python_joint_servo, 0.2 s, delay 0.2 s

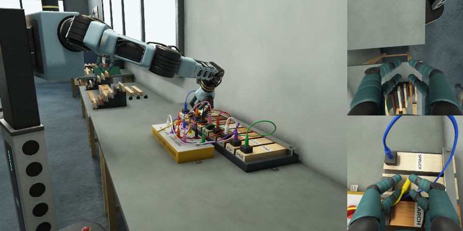R joints 61 46 -71 63 104 -64 22, 585 -251 79, 14 51 -85, 96 -27 0, 13, tips 19 -15 131, 19 15 131, -19 16 131, -19 -15 131. L joints 90 76 -86 103 96 -94 2, 443 365 227, -4 -8 -100, -91 42 0, 14, tips 19 15 131, 19 -15 131, -19 -15 131, -19 15 131. Torso joints 737. Base. Camera -336 -1176 419, 61 74 -27, 77 -64 -2
right.servo_j([1.072, 0.809, -1.247, 1.108, 1.811, -1.122, 0.376])
right.gripper.move(0.013)
right.move_thumb(0.019, -0.015, 0.131)
right.move_index(0.019, 0.015, 0.131)
right.move_middle(-0.019, 0.016, 0.131)
right.move_ring(-0.019, -0.015, 0.131)
left.servo_j([1.571, 1.322, -1.501, 1.792, 1.673, -1.634, 0.042])
left.gripper.move(0.014)
left.move_thumb(0.019, 0.015, 0.131)
left.move_index(0.019, -0.015, 0.131)
left.move_middle(-0.019, -0.015, 0.131)
left.move_ring(-0.019, 0.015, 0.131)
torso.move(0.737)
base.move(0.000, 0.000, 0.000)

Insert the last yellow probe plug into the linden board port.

right.servo_j([1.053, 0.818, -1.226, 1.105, 1.839, -1.106, 0.360])
right.gripper.move(0.014)
right.move_thumb(0.019, -0.015, 0.132)
right.move_middle(-0.019, 0.016, 0.132)
left.gripper.move(0.013)
left.move_thumb(0.019, 0.015, 0.132)
